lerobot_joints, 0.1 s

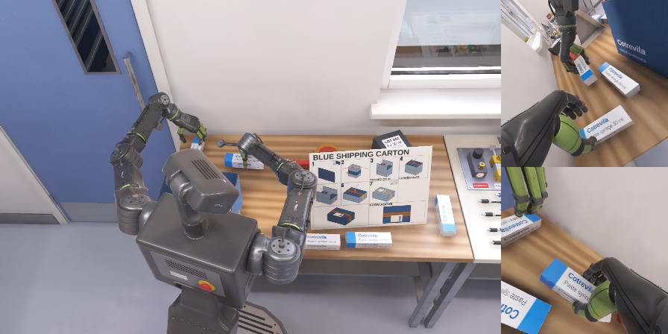R joints 74 -3 -91 58 52 -57 56, 577 119 886, -9 6 -99, 96 28 -7, 38, tips 16 19 124, 21 72 126, 4 72 125, -12 71 121, -28 69 109. L joints 64 42 -52 46 97 -84 -80, 571 352 922, -2 3 -100, -24 97 3, 50, tips 15 -15 124, 21 -79 125, 4 -79 125, -13 -79 122, -27 -81 109. Torso joints 468. Base. Camera -472 -417 2331, 55 28 -79, 36 -93 -7
{"right_j1.pos": 73.7, "right_j2.pos": -2.7, "right_j3.pos": -90.8, "right_j4.pos": 58.3, "right_j5.pos": 51.7, "right_j6.pos": -56.9, "right_j7.pos": 56.3, "right_grip.pos": 40, "right_thumb_x.pos": 15.7, "right_thumb_y.pos": 18.7, "right_thumb_z.pos": 124.4, "right_index_x.pos": 20.7, "right_index_y.pos": 72.3, "right_index_z.pos": 125.7, "right_middle_x.pos": 3.6, "right_middle_y.pos": 71.6, "right_middle_z.pos": 125.4, "right_ring_x.pos": -12.5, "right_ring_y.pos": 70.9, "right_ring_z.pos": 121.1, "right_little_x.pos": -27.5, "right_little_y.pos": 68.8, "right_little_z.pos": 109.0, "left_j1.pos": 64.3, "left_j2.pos": 41.7, "left_j3.pos": -51.8, "left_j4.pos": 45.8, "left_j5.pos": 97.0, "left_j6.pos": -84.3, "left_j7.pos": -80.3, "left_grip.pos": 52, "left_thumb_x.pos": 15.1, "left_thumb_y.pos": -14.6, "left_thumb_z.pos": 124.3, "left_index_x.pos": 21.4, "left_index_y.pos": -79.3, "left_index_z.pos": 125.5, "left_middle_x.pos": 4.0, "left_middle_y.pos": -79.1, "left_middle_z.pos": 125.3, "left_ring_x.pos": -12.7, "left_ring_y.pos": -79.1, "left_ring_z.pos": 121.6, "left_little_x.pos": -27.4, "left_little_y.pos": -81.5, "left_little_z.pos": 109.4, "t1.pos": 467.6, "forward.pos": 0.0, "left.pos": 0.0, "turn_left.pos": 0.0}

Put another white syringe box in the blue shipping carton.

{"right_j1.pos": 78.4, "right_j2.pos": 0.0, "right_j3.pos": -88.6, "right_j4.pos": 65.9, "right_j5.pos": 57.2, "right_j6.pos": -60.5, "right_j7.pos": 50.7, "right_grip.pos": 24, "right_thumb_x.pos": 15.7, "right_thumb_y.pos": 38.8, "right_thumb_z.pos": 119.4, "right_index_x.pos": 20.6, "right_index_y.pos": 60.4, "right_index_z.pos": 123.3, "right_middle_x.pos": 3.9, "right_middle_y.pos": 65.8, "right_middle_z.pos": 124.2, "right_ring_x.pos": -12.4, "right_ring_y.pos": 69.4, "right_ring_z.pos": 120.6, "right_little_x.pos": -27.4, "right_little_y.pos": 68.0, "right_little_z.pos": 108.9, "left_j1.pos": 64.1, "left_j2.pos": 41.6, "left_j3.pos": -51.8, "left_j4.pos": 45.7, "left_j5.pos": 97.0, "left_j6.pos": -84.2, "left_j7.pos": -80.5, "left_grip.pos": 52, "left_thumb_x.pos": 15.0, "left_thumb_y.pos": -14.8, "left_thumb_z.pos": 124.3, "left_index_x.pos": 21.4, "left_index_y.pos": -80.0, "left_index_z.pos": 125.5, "left_middle_x.pos": 3.9, "left_middle_y.pos": -79.6, "left_middle_z.pos": 125.3, "left_ring_x.pos": -12.7, "left_ring_y.pos": -79.3, "left_ring_z.pos": 121.6, "left_little_x.pos": -27.5, "left_little_y.pos": -81.6, "left_little_z.pos": 109.4, "t1.pos": 469.6, "forward.pos": 0.1, "left.pos": 0.0, "turn_left.pos": 0.0}
